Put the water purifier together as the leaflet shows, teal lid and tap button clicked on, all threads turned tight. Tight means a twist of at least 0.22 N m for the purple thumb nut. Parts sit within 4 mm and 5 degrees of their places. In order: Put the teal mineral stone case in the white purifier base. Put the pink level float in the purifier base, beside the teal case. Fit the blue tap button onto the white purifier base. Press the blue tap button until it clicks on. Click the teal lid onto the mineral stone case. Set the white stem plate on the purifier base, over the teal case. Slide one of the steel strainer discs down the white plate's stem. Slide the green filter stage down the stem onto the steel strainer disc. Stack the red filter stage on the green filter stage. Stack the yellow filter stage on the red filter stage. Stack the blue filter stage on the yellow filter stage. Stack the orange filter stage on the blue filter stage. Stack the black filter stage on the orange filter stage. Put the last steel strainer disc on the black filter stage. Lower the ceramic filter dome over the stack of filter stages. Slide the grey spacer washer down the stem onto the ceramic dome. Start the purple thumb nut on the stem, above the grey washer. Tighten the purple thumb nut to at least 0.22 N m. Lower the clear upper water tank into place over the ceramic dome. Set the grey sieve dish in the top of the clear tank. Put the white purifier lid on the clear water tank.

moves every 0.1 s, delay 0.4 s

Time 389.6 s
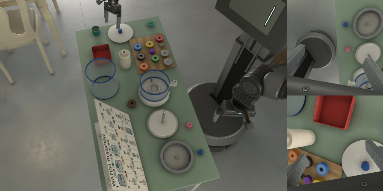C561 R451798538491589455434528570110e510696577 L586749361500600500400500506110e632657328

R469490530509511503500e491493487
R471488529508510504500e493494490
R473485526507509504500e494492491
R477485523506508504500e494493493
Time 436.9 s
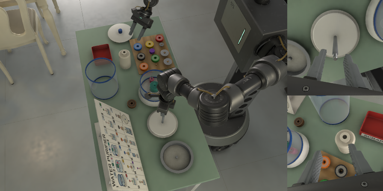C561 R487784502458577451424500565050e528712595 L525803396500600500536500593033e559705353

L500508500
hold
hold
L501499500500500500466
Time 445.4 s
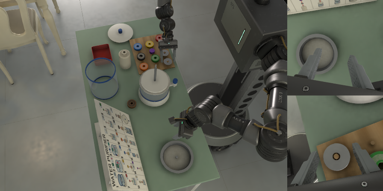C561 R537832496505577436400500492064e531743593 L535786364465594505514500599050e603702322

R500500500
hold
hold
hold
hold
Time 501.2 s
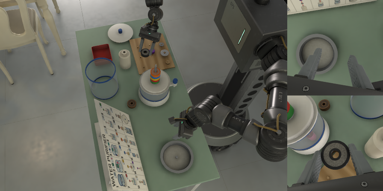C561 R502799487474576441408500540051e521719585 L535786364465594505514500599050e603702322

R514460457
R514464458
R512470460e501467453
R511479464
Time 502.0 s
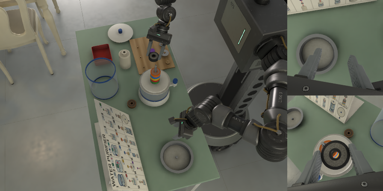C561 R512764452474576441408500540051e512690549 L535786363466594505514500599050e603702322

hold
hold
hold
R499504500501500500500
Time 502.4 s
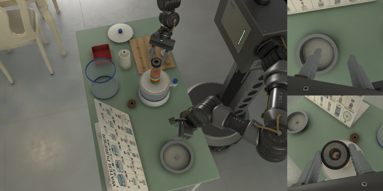C561 R515765444474576441408500540051e512689539 L535786363466594505514500599050e603702322

R499508500
R500509500
R500509500
R500510501
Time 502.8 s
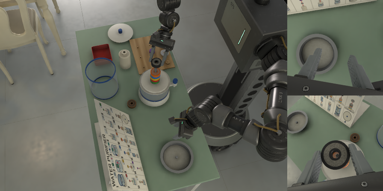C561 R515765444474576440408500539051e512689539 L535786363465594505514500599050e603702322

R500514501
R500521500500500499500
R500526500
R500525500e496520498
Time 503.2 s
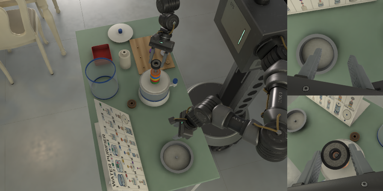C561 R514767444474577441408499539051e511692539 L535786363466594505514500599050e603702322

R500518501e498512498
R501510500e499507498
hold
hold
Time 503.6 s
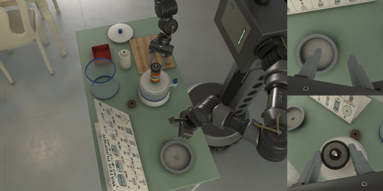C561 R514776444475577441408500539051e509699538 L535786363465594505514500599050e603702322

hold
R500500501500500500513
hold
hold
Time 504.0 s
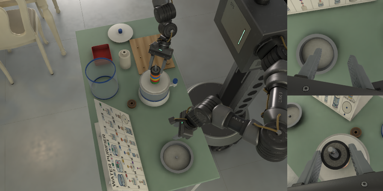C561 R514781444475577441408500540051e509703538 L535786363465594505514500599050e603702322

hold
R500500500
hold
R501499501
R503493508
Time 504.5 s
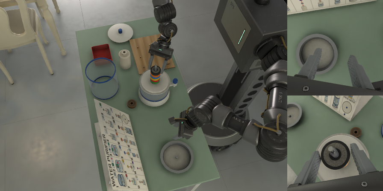C561 R514781444475577441408500540064e509703538 L535786363465594505514500599050e603702322

R506488518500499500500
R510495531500497500500
R512507542500496500500
R512518548500496500500
R512523548500497500500e508527553
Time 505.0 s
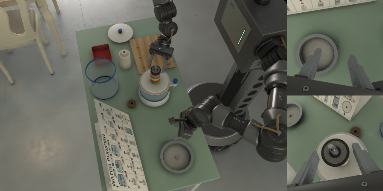C561 R515779446475577441408500539064e509702539 L535786363466594505514500599050e603702322

R512526547500497500500e513530555
R511527545500497500500e518530555
R511529545500496500500
R511529545500496500500
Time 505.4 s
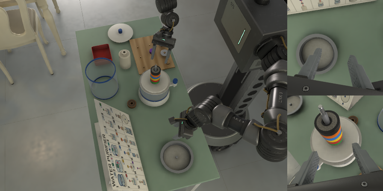C561 R520783463478577440406500535064e510705555 L535786364465594505514500599050e603702322

R511530545500497500500
R510530544500497500500
R510531543500497500500
R510532543500497500500
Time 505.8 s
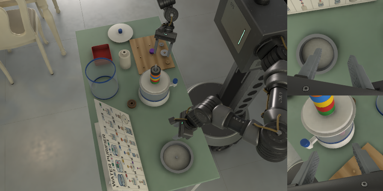C561 R524794481480577439405500530064e517718578 L535786363466594505514500599050e603702322

R510533543500497500500
R509532541500496500500
R508530537500496500500e527502522
R507527531500497500500
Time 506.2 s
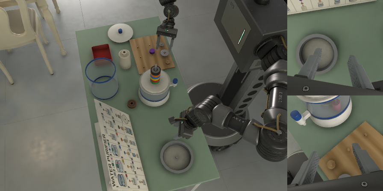C561 R529806499483577438404500526064e532729599 L535786364465594505514500599050e603702322

R505524523500498500500
R504520517500498500500
R503512509500498500500
R501504503
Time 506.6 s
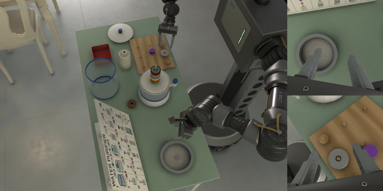C561 R532819515486577437402500521064e546733612 L535786364465594505514500599050e603702322

hold
hold
hold
R499504492
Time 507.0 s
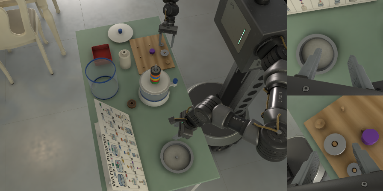C561 R534826521488577437402500519064e551734614 L535786364465594505514500599050e603702322

R498508484
R497512482
R497514484
R498513489
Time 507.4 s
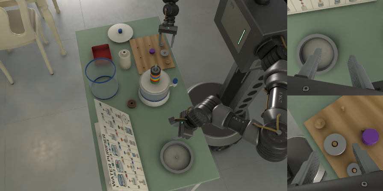C561 R534826521488577437402500519064e551734614 L535786363465594505514500599050e603702322

R499511495
R500506499
hold
hold
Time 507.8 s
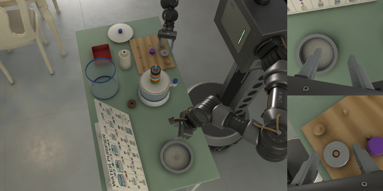C561 R533831514488577437402500519064e545739609 L535786363466594505514500599050e603702322

R500500500500500500475
hold
R500500500
hold
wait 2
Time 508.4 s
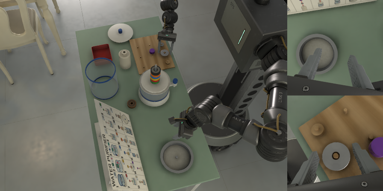C561 R532833513488577437402500519064e544741607 L535786363465594505514500599050e603702322

R500498500
R500490499
R499480497
R497468490e495483501
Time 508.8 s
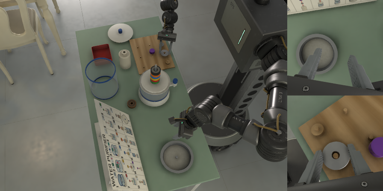C561 R532833513488577437402500519047e544741607 L535786363465594505514500599050e603702322

R496461482e489481497
R494457474e482482489
R492457468e476482483
R491458465500500500500e471480477
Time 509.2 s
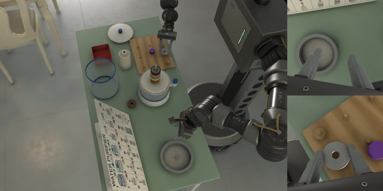C561 R532828512488577437402500519047e544739608 L535786364465594505514500599050e603702322

R491459464e469478471
R491461463
R491462462
R490463461
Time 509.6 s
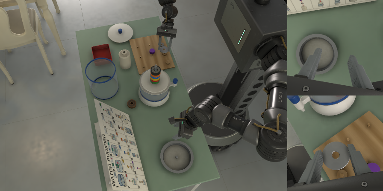C561 R529811501488577437402500519047e538732604 L535786363465594505514500599050e603702322

R490463461
R490464460e476464454
R490464459
R489466458
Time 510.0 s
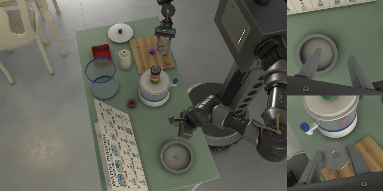C561 R526797488488577437402500519047e525722591 L535786364465594505514500599050e603702322

R489467457
R489468457
R490471459
R491477463
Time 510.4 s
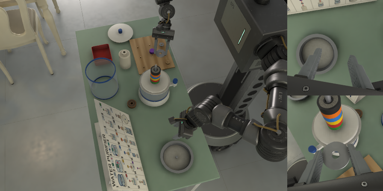C561 R521780470488577437402500519047e515709573 L535786363466594505514500599050e603702322

R492484468e498486470
R493494476e499492476
R495502483
hold
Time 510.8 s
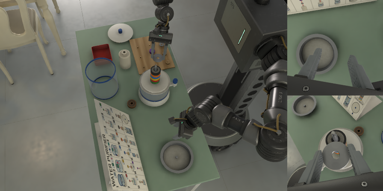C561 R517768453488577437402500519047e511698556 L535786363465594505514500599050e603702322

R499501498
hold
hold
hold
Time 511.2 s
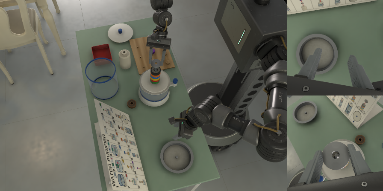C561 R514766443488577437402500519047e511694546 L535786363466594505514500599050e603702322

R501503501
R502507501
R501508501
R501507501
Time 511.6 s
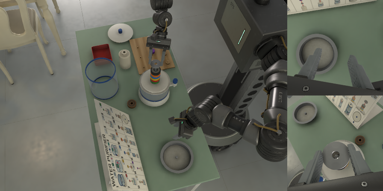C561 R514766443488577437402500519047e510695545 L535786364465594505514500599050e603702322

R500507500
R500508500
R500513500
R500517500
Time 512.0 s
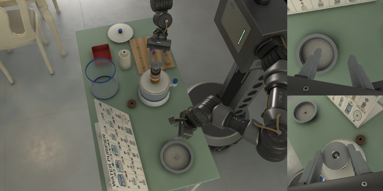C561 R515769443488577437402500519047e510696545 L535786363466594505514500599050e603702322

R500517500
R500513501
R500507501
hold
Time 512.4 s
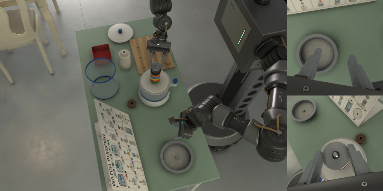C561 R515773443488577437402500519047e509699545 L535786363465594505514500599050e603702322

R500500500
hold
hold
R500500500500500500517
